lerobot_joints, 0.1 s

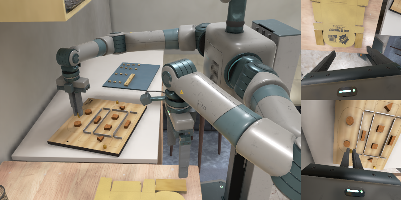R joints 83 24 -77 83 82 -99 -7, 679 -116 96, -1 0 -100, -91 42 1, 12. L joints 107 78 -84 141 110 -101 66, 355 365 207, 0 0 -100, 0 -100 0, 128. Torso joints 699. Base. Camera 516 980 761, -12 -86 -50, -99 16 -3
{"right_j1.pos": 82.8, "right_j2.pos": 23.8, "right_j3.pos": -77.5, "right_j4.pos": 83.2, "right_j5.pos": 82.5, "right_j6.pos": -98.8, "right_j7.pos": -7.3, "right_grip.pos": 9, "left_j1.pos": 106.9, "left_j2.pos": 77.8, "left_j3.pos": -84.3, "left_j4.pos": 141.3, "left_j5.pos": 109.7, "left_j6.pos": -100.7, "left_j7.pos": 65.6, "left_grip.pos": 100, "t1.pos": 698.6, "forward.pos": 0.0, "left.pos": 0.0, "turn_left.pos": 0.0}

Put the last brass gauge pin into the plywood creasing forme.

{"right_j1.pos": 83.4, "right_j2.pos": 15.3, "right_j3.pos": -77.8, "right_j4.pos": 72.5, "right_j5.pos": 80.7, "right_j6.pos": -97.5, "right_j7.pos": -9.3, "right_grip.pos": 0, "left_j1.pos": 106.9, "left_j2.pos": 77.8, "left_j3.pos": -84.3, "left_j4.pos": 141.3, "left_j5.pos": 109.8, "left_j6.pos": -100.7, "left_j7.pos": 65.7, "left_grip.pos": 100, "t1.pos": 698.6, "forward.pos": 0.3, "left.pos": 0.2, "turn_left.pos": 0.0}
